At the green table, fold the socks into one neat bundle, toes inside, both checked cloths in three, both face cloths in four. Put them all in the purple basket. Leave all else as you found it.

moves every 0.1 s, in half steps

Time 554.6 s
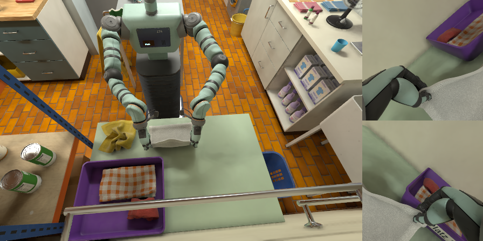C559 R461690327514599494507493401000t512531606i519543606m502541606e409659412 L513690331486599492493507600000t513466604i517457605m503458603e549645424

hold
hold
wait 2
L498500504498500499500
R499502508494500499500 L498502510494500499500
R499504517488498497500 L499504517489500500500
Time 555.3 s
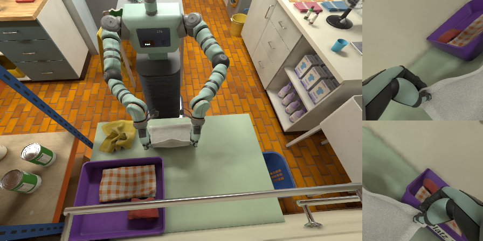C559 R461690328514599491507490401000t512531606i519543606m502541606e408660413 L512690332486598489493510599000t513466604i517457605m503458603e551645425

R497506521488498497500 L499506522487500499500
R497506521487500499500 L498506523487500501500
R497508521486500496500e471528511 L500508524487500501500
R497510523486500496500e470528513 L500510524487500501500
R498510525487500499500 L498510525487500501500
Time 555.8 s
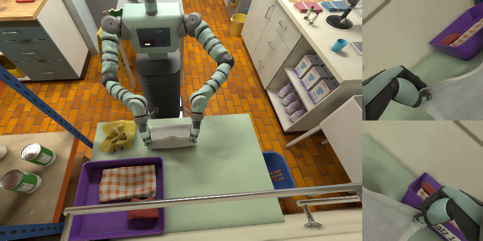C559 R461692333517596478507477403000t512532606i519543606m502541606e400670416 L512693337486596476493523597000t513466604i517457605m503458603e559649430

R498510525487500499500 L498510525487500501500
R498510525486500496500 L497510527487502501500
R499510528486498496500 L498510530487502501500
R500512530487498499500 L498512530487500499500e519518522
R498512530487500499500 L498512530487500499500
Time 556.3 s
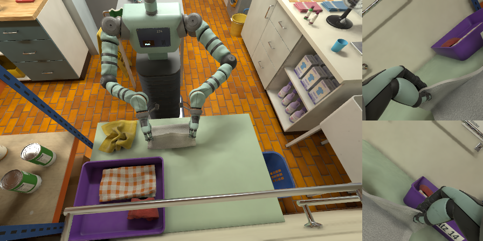C559 R461696340519592466507464407000t512532606i519543606m502541606e394679422 L512696344486592464493536593000t513466604i517457605m503458603e565655437

R497512527487500499500 L500512530487500501500
R499514528486500498500 L498514530487500501500
R498514530486500498500 L499516528487500499500
R498514530488500497500 L499514528487502499500
R499514526490498498500 L497514527488502501500
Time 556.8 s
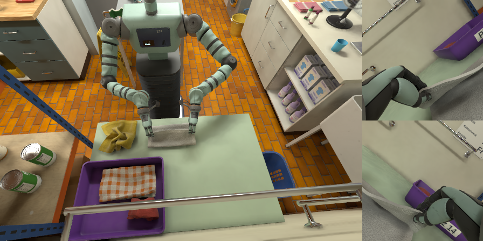C559 R460699347521587455506453412000t512532606i519543606m502541606e390687429 L512699352486587453494547588000t513466604i517457605m503458603e569663444

R499514526490498498500 L497514527490500502500
R498514525490500498500e486516518 L498514525491500500500i499519491
R498514525490500498500 L498514525489502500500
R498514525492498499500 L499514526489502500500t503474487
R498514525492498499500 L499514528491500500500m501506497
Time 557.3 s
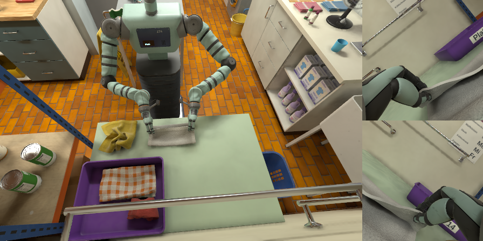C559 R460703353522582448507445417000t511532606i519543606m502541606e386692435 L512703358485582445494555584000t513466604i517457605m503458603e571670451

R498514523490500498500 L498514525491500500500e504518521
R498514523490500498500 L498514525491502500500
R498514525492498499500 L498516525491502500500
R498516525492498499500 L498514525491500500500t503473486
R498516523490500498500 L498514523491500500500
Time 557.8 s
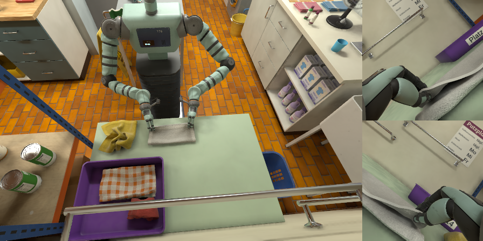C559 R460707360524577441506438422000t511532606i519543606m502541606e384696441 L511707365485577438494561579000t513466604i517457605m503458603e572676458

R499514522493500497500 L499514522491500500500
R498508514496500498500 L498508514
L499502506i499519490
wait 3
Lt503473486
hold
hold
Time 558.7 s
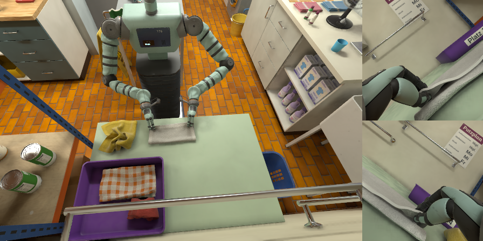C559 R460709362525575439505436423000t511532606i519543606m502541606e383699445 L511709367484575436494564577000t513466604i517457605m503458603e572679461

R499498506 L499498506
R498498510 L500498511
R498496510 L502496510
R497496507i496478489 L501496507i498518491
R498496504t504525489i497484493m502494496 Lt502480491i499513494m501503499
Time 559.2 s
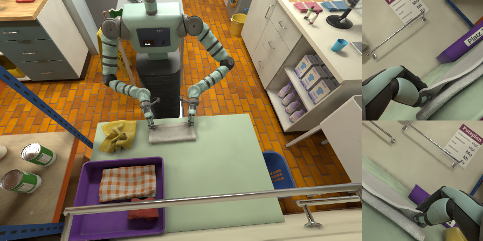C559 R459708363525575439505436423000t511532606i519543606m502541606e383699446 L511708368484575436494564577000t513466604i517457605m503458603e573678462

R500496500t502513495i498493497m501498498 L499496502t500492497i500503498m501498500
R501496498t501499499i499507501m501508500 L498494499t499504500i500493500m500492501
R501496498t501504499i499500500m501502500 L499494497t500503501i500496500m500495502
R499494497t502499499i499506499m501507500 L499496497t500509500i500491499m500491501
R499494497t501500499i500502498m501502499 L502496496t500505501i500496500m500497501
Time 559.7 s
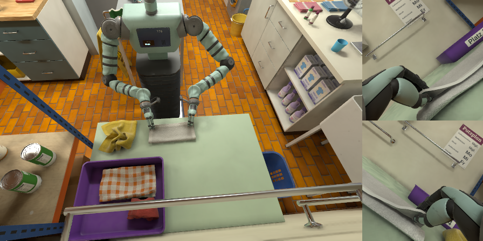C559 R459707363525575439505436423002t512532605i518546606m504546606e383699445 L511707368484575436494564577006t513470605i518451605m503451605e573678462

R499496497t501493499i500509497m500508499 L500496496t500507500i500493500m500493500
R500496496t500498500i500503500m500501500 L500494496t500502500i500498500m500498500
R500496496t500493500i500506500m500506500 L500494496t500506500i500494500m500494500
R500494496i500503501 L500494496t500502500i500499500m500499500
R500494496t500490500i500508500m500509500e496492489 L500494496t500506500i500494500m500494500e501492492
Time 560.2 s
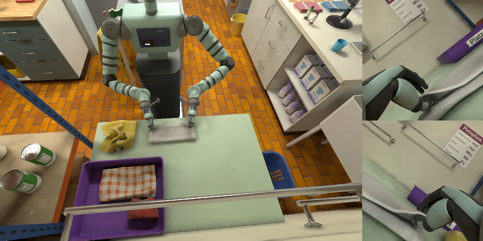C559 R459706361525575439505436423015t513526604i518554605m504554605e384698444 L512706366484575436494564577021t513477605i518444605m503444606e573677460

R500496496t500497500i500502500m500503500 L500496496t500502500i500498500m500498500e503492493
R500496496t500494500i500506500m500506500 L499496497t500506500i500494500m500493500
R499494497t500498500i500502500m500502500 L501494498t500502500i500499500m500499500
Rt500492500i500508500m500507500 L500494500t500507500i500494500m500494500
R499496502t500497500i500502500m500502500 L499496502t500502500i500499500m500499500
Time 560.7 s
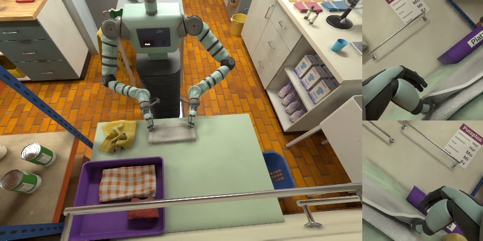C559 R459705360525575439505436423030t513518604i518561605m504561605e383697442 L512705365484575436494564577031t512483605i518439605m503439606e573676459

R500496504t500493500i500507500m500507500 L498496504t500506500i500494500m500494500
R500496509t500498500i500502500m500502500 L499496508t500501500i500499500m500499500
R498496514t500494500i500506500m500506500 L498496514t500506500i500494500m500494500
R497496521t500498500i500502500m500502500 L498496519t500502500i500499500m500499500
R497496521t500494500i500505500m500506500 L499496522t500506500i500494500m500494500
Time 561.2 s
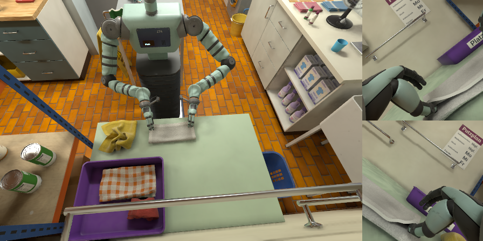C559 R459704362525575439505436423043t512512604i518567605m504567605e383698444 L511705367484575436494564577042t512488605i518433605m503433606e574676461

R497494521t500498500i500502500m500502500 L499496522t500501500i500498500m500499500
R498492519t500493500i500506500m500506500 L496490518t500506500i500493500m500494500
R499486517t500498500i500502500m500501500 L496486518t500502500i500498500m500498500
R499480517t500493500i500506500m500506500 L498482519t500507500i500493500m500493500
R499478517i500505500m500505500 L497478516t501506500m500494500
